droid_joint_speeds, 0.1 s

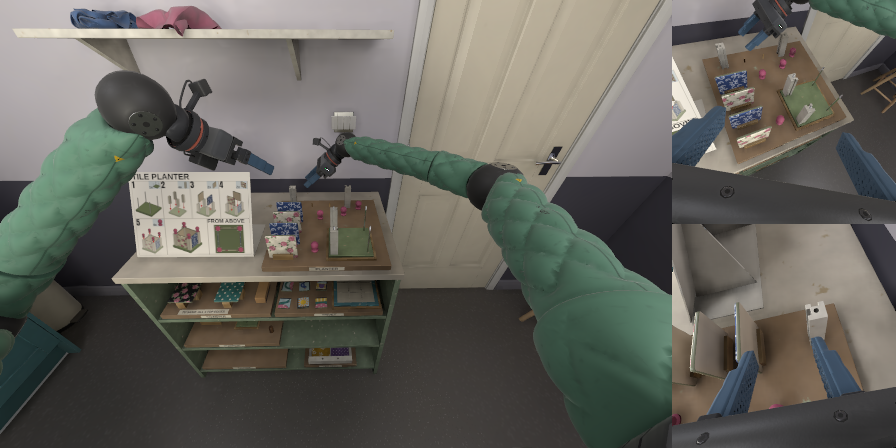R joints 84 30 -87 66 -56 57 -58, 1018 -74 181, 11 72 -68, 99 -16 -1, 54. L joints 64 39 -38 130 -113 88 30, 676 77 411, 53 -53 -66, -69 -72 2, 110. Torso joints 702. Base. Camera 151 -17 624, 78 -15 -61, -19 -98 0

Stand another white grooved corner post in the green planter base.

[-0.12, -0.44, 0.06, -0.74, 0.06, 0.12, -0.33, 0.51, -0.01, 0.00, 0.00, 0.01, -0.01, 0.00, 0.00, 0.00, 0.006, 0.000, 0.000, 0.00]
